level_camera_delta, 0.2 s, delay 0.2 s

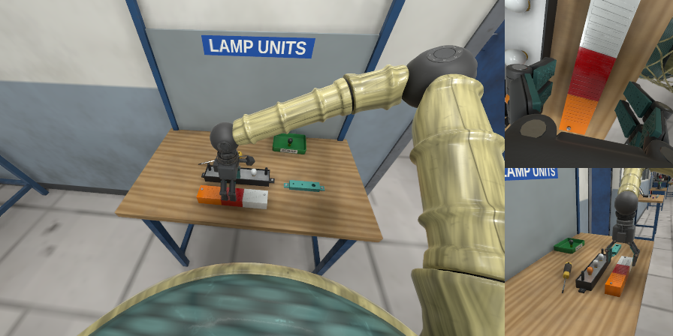R -78 568 433, 0 100 1, -10 1 -99, 94. Camera 656, 0 73 68, 100 0 0

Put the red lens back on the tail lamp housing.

R499502497499500500500
